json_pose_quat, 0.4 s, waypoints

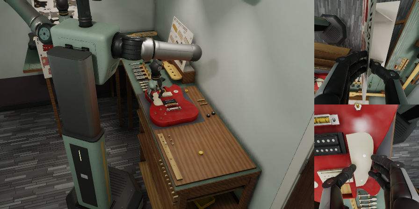R 393 -244 75, -1 1 -100, -59 81 2, 40, tips 0 -35 145, 23 19 147, 0 23 146, -23 10 147. L 434 414 401, 6 5 -100, 72 69 8, 0, tips 0 9 144, 23 -6 146, 0 -6 146, -23 -6 146. Base. Camera -1059 -747 1122, 77 26 -59, 33 -94 2
{"right": {"position": [0.393, -0.244, 0.075], "rotation": [0.005, 0.309, -0.951, -0.009], "gripper": 0.040, "thumb": [0.000, -0.035, 0.145], "index": [0.023, 0.019, 0.147], "middle": [0.000, 0.023, 0.146], "ring": [-0.023, 0.010, 0.147]}, "left": {"position": [0.434, 0.414, 0.401], "rotation": [0.015, 0.389, 0.920, 0.034], "gripper": 0.000, "thumb": [0.000, 0.009, 0.144], "index": [0.023, -0.006, 0.146], "middle": [0.000, -0.006, 0.146], "ring": [-0.023, -0.006, 0.146]}, "base": [0.000, 0.000, 0.000]}

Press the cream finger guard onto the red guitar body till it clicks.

{"right": {"position": [0.393, -0.244, 0.067], "gripper": 0.026, "thumb": [0.000, -0.029, 0.144], "index": [0.023, 0.017, 0.146], "ring": [-0.023, 0.005, 0.145]}, "left": {"position": [0.433, 0.414, 0.402], "rotation": [0.016, 0.389, 0.920, 0.035], "thumb": [0.000, -0.013, 0.131], "index": [0.023, 0.008, 0.138], "middle": [0.000, 0.007, 0.139], "ring": [-0.023, 0.009, 0.138]}}
